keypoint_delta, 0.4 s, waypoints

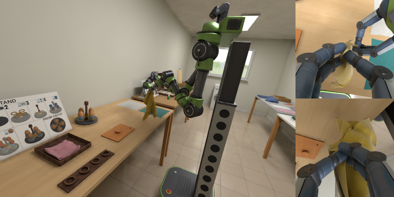R 30 339 1315, 9 87 -49, 98 0 19, 0, tips 0 -4 144, 12 -2 146, -12 3 148. L 59 258 1256, -61 74 27, 35 -6 94, 0, tips 0 5 145, 12 -6 147, -12 -4 148. Base. Camera 1381, 3 26 97, 99 -11 0

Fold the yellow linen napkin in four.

R500500500t500523486i500482490m500478488 L500500500t500489495i500510496m500512495 B500499500
